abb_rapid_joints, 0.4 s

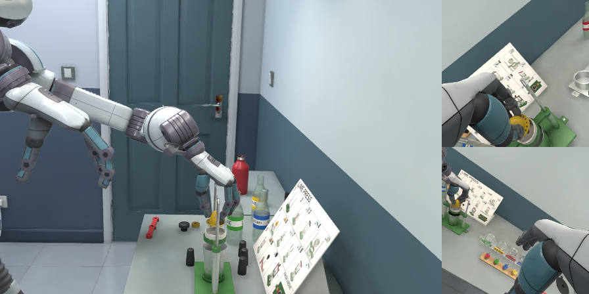R joints -1 65 59 129 79 -97 17, 432 -543 444, 0 0 -100, 100 0 0, 119, tips 21 -14 152, 30 130 154, 6 130 155. L joints 85 13 -72 95 36 -84 59, 729 -173 220, -1 0 -100, -97 26 1, 18, tips 22 -39 153, 30 -77 154, 5 -79 155. Torso joints 510. Base. Camera 658 -1318 702, 7 97 -25, 100 -6 4
T_ROB_R: MoveAbsJ [-1.5,64.8,58.5,129.1,78.8,-97.5,16.9], vmax, fine, tool0;
T_ROB_R: g_MoveTo 119.0;
T_ROB_R: Set_thumb [21.3,-13.5,151.9];
T_ROB_R: Set_index [30.0,129.6,153.6];
T_ROB_R: Set_middle [5.7,130.2,154.5];
T_ROB_L: MoveAbsJ [85.0,13.4,-72.4,95.2,36.0,-83.9,58.7], vmax, fine, tool0;
T_ROB_L: g_MoveTo 17.9;
T_ROB_L: Set_thumb [21.9,-39.4,152.9];
T_ROB_L: Set_index [30.1,-76.8,154.3];
T_ROB_L: Set_middle [5.4,-78.5,155.1];
Set_torso [510.2];
Set_base [0.0,0.0,0.0];

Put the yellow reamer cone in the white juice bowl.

T_ROB_R: MoveAbsJ [-1.5,64.7,58.5,129.1,78.8,-97.4,16.8], vmax, fine, tool0;
T_ROB_L: MoveAbsJ [83.7,13.6,-73.0,94.9,34.3,-82.4,59.0], vmax, fine, tool0;
T_ROB_L: g_MoveTo 3.2;
T_ROB_L: Set_thumb [21.9,-48.3,151.0];
T_ROB_L: Set_index [29.1,-71.6,153.4];
T_ROB_L: Set_middle [5.9,-72.4,152.3];
Set_base [0.1,0.0,0.0];
